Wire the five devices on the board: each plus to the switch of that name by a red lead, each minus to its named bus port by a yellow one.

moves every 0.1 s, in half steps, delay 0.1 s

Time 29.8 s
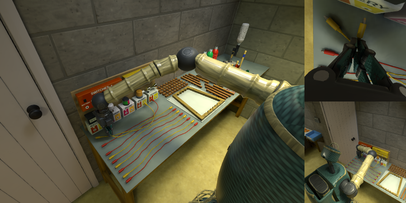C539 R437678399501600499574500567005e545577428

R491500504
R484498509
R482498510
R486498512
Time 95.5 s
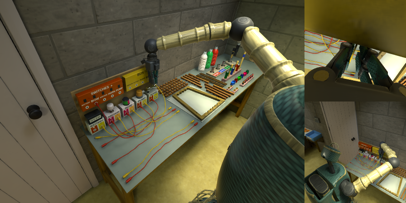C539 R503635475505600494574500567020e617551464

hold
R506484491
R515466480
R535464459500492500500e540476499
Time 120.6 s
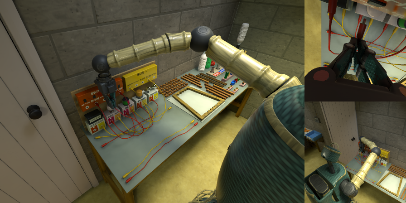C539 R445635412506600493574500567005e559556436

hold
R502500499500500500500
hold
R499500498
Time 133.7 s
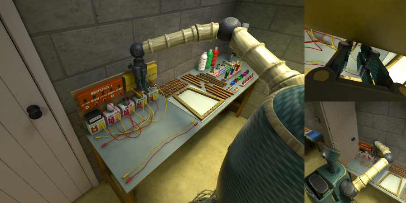C539 R484635457506600494574500567020e598551458

R536466461500490500500e536474502
R545480438500478500500e538482506
R524502415500464500500e510492500
R492522396499452498500e470504492
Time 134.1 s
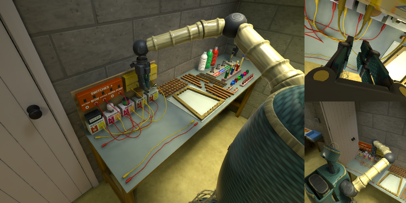C539 R491629449506600494569500573020e604546459

R455526392499448498500e436512481
R432520398499450498500e413516472
R423514402500454500500e405516464
R420512402500454500500e403516458
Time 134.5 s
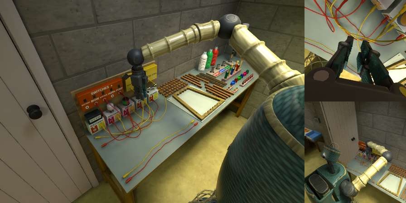C539 R484634427508600497538500593020e593547455

R419512403500454500500e402520453
R417510404500456500500e404522449
R418512401498456501500e405524444
R419512400498454501500e409524439
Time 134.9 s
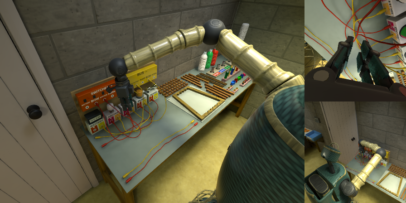C539 R466636406510600500505499600020e571551444

R420514405501454502500e411526435
R416518410501454502500e414532431
R413534419499450503500e414542428
R410552436498448501500e421554428
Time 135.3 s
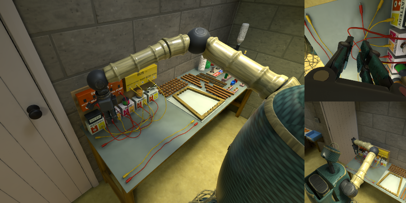C539 R449639385509600503470500596020e551557430

R416574466499450503500e428570438
R429588496501454502500e449576455
R469590533501462502500e484564494
R512584557499474503500e515544533
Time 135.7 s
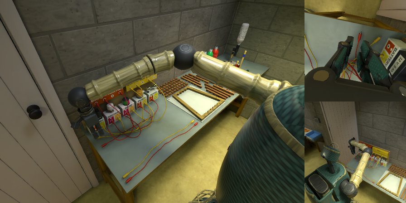C539 R431654376508600505438501578020e536572416

R532576558499488503500e529532546
R533572538501496502500e521532534
R519558516e510528518
R506542505
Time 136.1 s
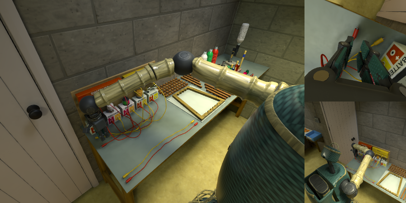C539 R435671386506600506428500570020e539580422

R502520503
hold
hold
R500500500
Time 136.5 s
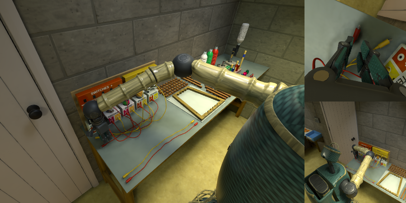C539 R436677387506600507428500570020e539583423

hold
hold
R505506497
R508512494
R507516495
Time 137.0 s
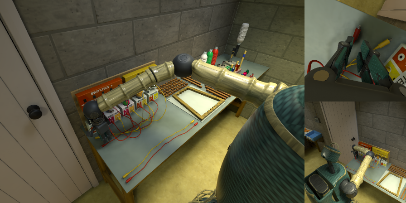C539 R436677387506600507428500570020e540583423

R502518499
R503520501
R505522504
R508516509e507514510
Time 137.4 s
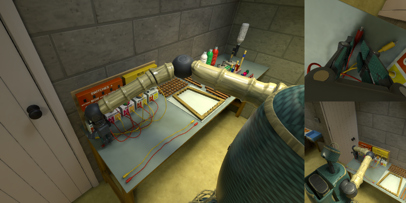C539 R437681387506600507429500570020e539585423

R514508513
R512506511
R507504507
R503504505
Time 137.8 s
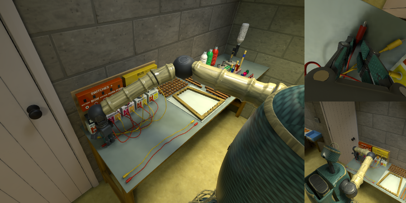C539 R439684389506600507428500570020e541586426

hold
R502504503500500500500
R501504502500500500480
hold
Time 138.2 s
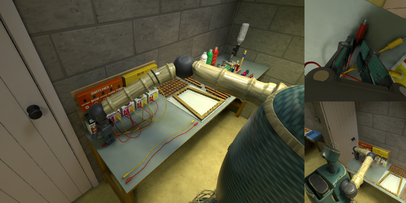C539 R439684389506600506428500570020e542586426

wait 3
R501502497
hold
hold
R507482495
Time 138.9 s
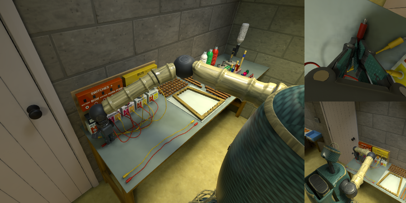C539 R439684389505600506429500570005e542586426

R518464488499506498500
R542456466500518500500e520460518
R569466445500528500500e526458523
R589472429500538500500e529454524
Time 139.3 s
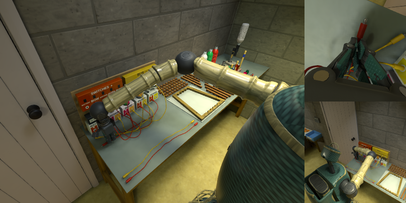C539 R444678386506600506433500574005e544581428

R604474426499544498500e533454526
R614468433498546497500e539450529
R621460450498548497500e550442534
R624450475498550497500e564438541
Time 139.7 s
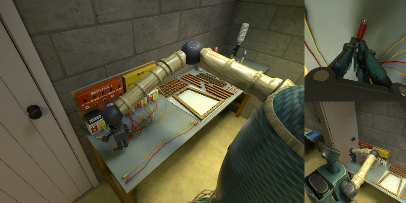C539 R466672371507600504458499591005e552569434

R615438501498552497500e578436546
R573424539498558497500e580440542
R523416569499564498500e574446534
R470424586501560497500e546464517
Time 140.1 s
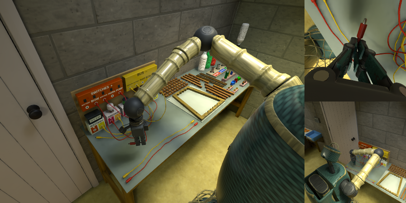C539 R488659372508600501496500600005e567555443

R431436594501552497500e517482503
R414444593499546498500e495490493
R412448595500544500500e488492489
R417452598503546501500e485496489
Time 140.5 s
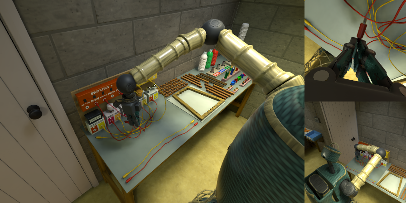C539 R476644391509600496536501593005e573550445

R421460600503546501500e482502488
R433476597501540502500e482508491
R449488584501534502500e485512493
R465496563504526502500e487512495
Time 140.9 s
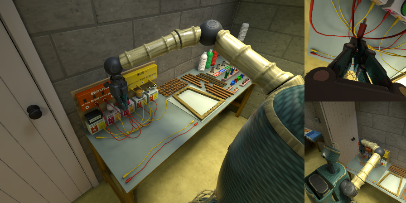C539 R460636412508599493564500577005e569551443

R478502542504518502500
R488502521
hold
R501500502
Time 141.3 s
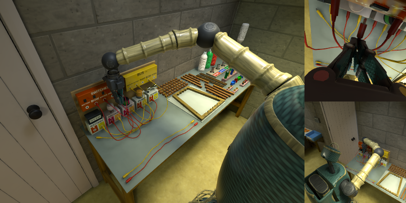C539 R454636421506600493574500567005e567553442

hold
hold
hold
R495498506
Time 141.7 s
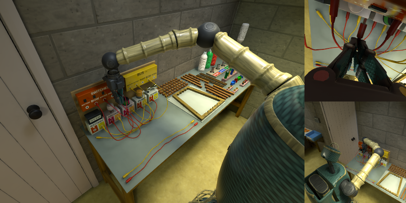C539 R454636422506600494574500567005e567553442

R487498514
R486498515
R486500512
R488498511
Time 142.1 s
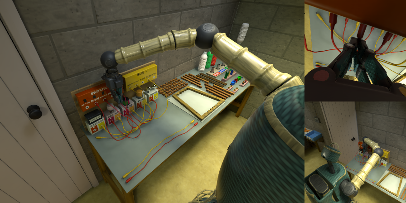C539 R452635424506600493574500567005e566554441

R487498514
R482500520
R480500524
R485502520
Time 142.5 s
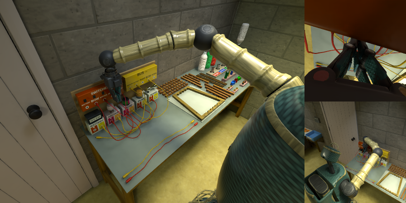C539 R450635426507599492574500568005e564555440

R488500518e499506503
hold
hold
R494500509
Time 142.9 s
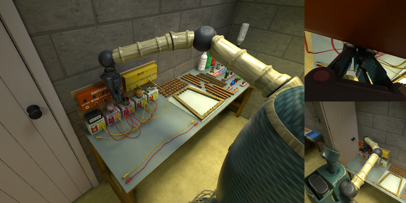C539 R450635426508599492574500568005e563557440

R500500500
R502500499
hold
hold
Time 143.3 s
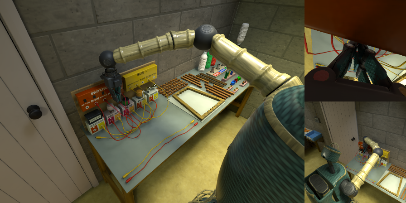C539 R450635426506600493574500568005e564555441

R500498500500502500514
hold
R502500499
R501500497
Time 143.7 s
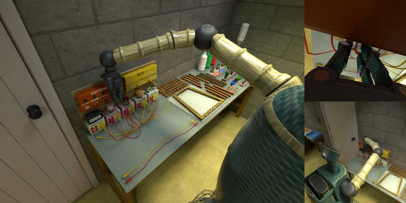C539 R450635426506600493574500567020e564555441

R503490493500498500508
R510472486
R524464471500498500500e521472505
R544470451500492500500e532468512
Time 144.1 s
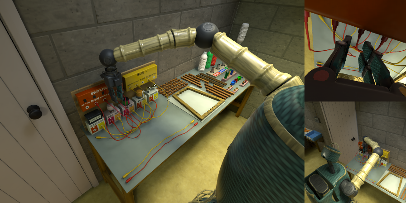C539 R452632424506600493574500568028e565553441

R536492429500484500500e517478503
R504512407500476500500e481496484
R465520396499474498500e445512463
R432516398499474498500e420522443
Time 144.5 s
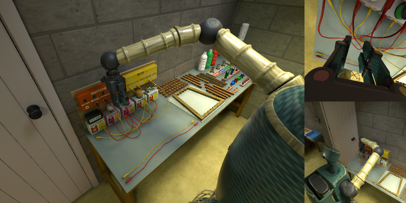C539 R456631407506600494564500577028e568549440

R416514410500474500500e409530431
R410522419500474500500e406540424
R407540433500474500500e410552421
R407562453501474502500e417568426
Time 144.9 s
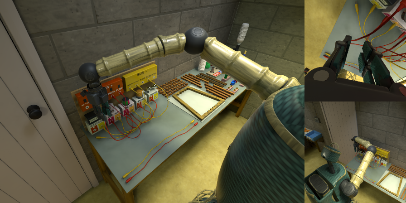C539 R438635388509600496548500588028e549555426

R414584474499472503500e427580433
R427600499499474503500e438588441
R458602524501478502500e464580469
R501592550501484502500e501558516
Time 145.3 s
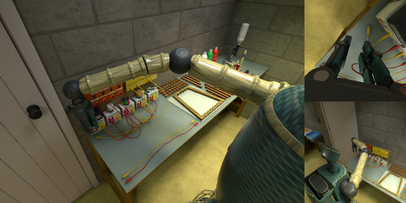C539 R421654384509600497530500595028e533572411

R530580562501490502500e526536545
R538572552e526528545
R527564525e520524530
R511552509e508522512
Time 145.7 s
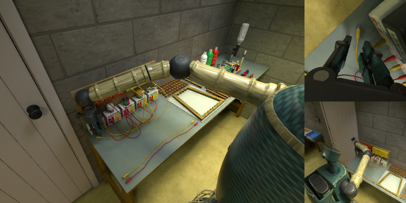C539 R426671395509600498524500597028e535582416

R503532505e502518503
hold
hold
hold
